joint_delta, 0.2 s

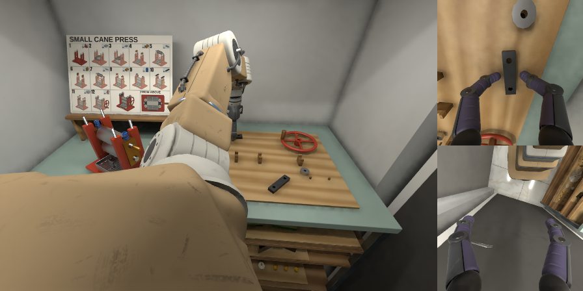R joints 161 17 -127 96 -77 61 65, 347 -216 298, 0 0 -100, 0 100 0, 126, tips 0 -74 146, 0 74 147. L joints -35 116 -29 54 -32 53 -8, 222 762 25, 0 0 -100, 9 100 0, 34, tips 0 26 146, 0 -25 146. Torso joints 394. Base. Head 80 36. Camera 46 89 479, 14 79 -59, 99 -17 0

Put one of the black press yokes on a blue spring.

R500499500499500500500500 L494497504497504499502490t500494498i500509498 B500500500
